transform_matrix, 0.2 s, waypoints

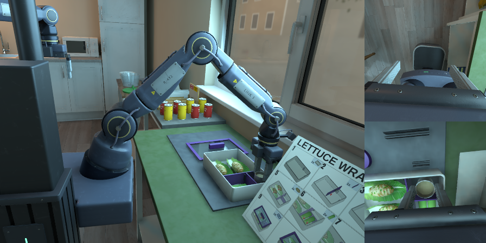R -24 -683 75, 0 0 -100, -99 -14 0, 43. L 367 82 344, 0 0 -100, 0 -100 0, 110. Base. Camera -677 -254 530, 92 -18 -35, -18 -98 5
right matrix: 0.136 -0.991 0.001 -0.024 -0.991 -0.136 0.004 -0.683 -0.004 -0.002 -1.000 0.075; gripper: 0.043
left matrix: 1.000 0.000 -0.001 0.367 0.000 -1.000 0.001 0.082 -0.001 -0.001 -1.000 0.344; gripper: 0.110
base: 0.000 0.000 0.000

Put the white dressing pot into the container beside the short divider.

right matrix: 0.136 -0.991 0.001 -0.024 -0.991 -0.136 0.001 -0.683 0.000 -0.001 -1.000 0.057; gripper: 0.038
left matrix: 1.000 0.000 -0.001 0.367 0.000 -1.000 0.000 0.082 -0.001 0.000 -1.000 0.344
